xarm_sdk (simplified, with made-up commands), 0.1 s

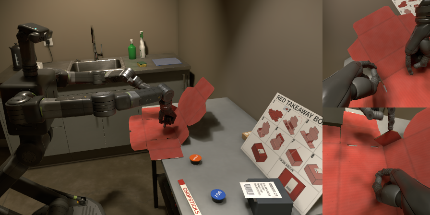R 624 -53 882, -31 -19 -93, 55 77 -34, 0, tips 32 78 94, 28 109 122, 5 40 64, -10 38 59, -22 37 54. L 606 126 943, 18 -24 -95, -98 8 -20, 0, tips 33 -78 94, 28 -110 121, 5 -40 64, -10 -37 59, -22 -37 54. Base. Camera 475 -1257 1530, 11 91 -40, 99 -14 -3
right.set_servo_cartesian([624.3, -52.9, 882.1, -160.1, -7.4, 141.7])
right.set_gripper_position(0)
right.move_thumb(32.3, 78.2, 94.4)
right.move_index(28.5, 109.3, 121.6)
right.move_middle(5.2, 39.9, 64.0)
right.move_ring(-9.7, 37.8, 58.7)
right.move_little(-21.8, 37.0, 54.3)
left.set_servo_cartesian([606.2, 125.7, 943.4, -168.0, -12.7, -97.3])
left.set_gripper_position(0)
left.move_thumb(32.7, -77.7, 94.1)
left.move_index(28.3, -109.7, 121.0)
left.move_middle(5.2, -40.3, 63.8)
left.move_ring(-9.9, -37.3, 59.0)
left.move_little(-21.7, -37.3, 54.5)
base.move(0.0, 0.0, 0.0)

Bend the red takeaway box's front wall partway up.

right.set_servo_cartesian([622.8, -53.5, 874.2, -158.2, -7.0, 141.2])
right.move_thumb(32.2, 78.3, 94.5)
right.move_index(26.2, 117.2, 118.4)
right.move_middle(5.3, 39.1, 64.5)
right.move_ring(-10.4, 37.4, 58.3)
right.move_little(-21.6, 37.1, 54.2)
left.set_servo_cartesian([557.8, 115.4, 928.4, -162.5, -8.7, -96.4])
left.move_thumb(32.9, -77.7, 94.9)
left.move_index(28.3, -109.7, 120.9)
left.move_middle(5.1, -40.0, 64.5)
left.move_ring(-10.1, -37.4, 58.5)
left.move_little(-21.7, -37.5, 54.9)
base.move(0.1, 0.0, 0.0)
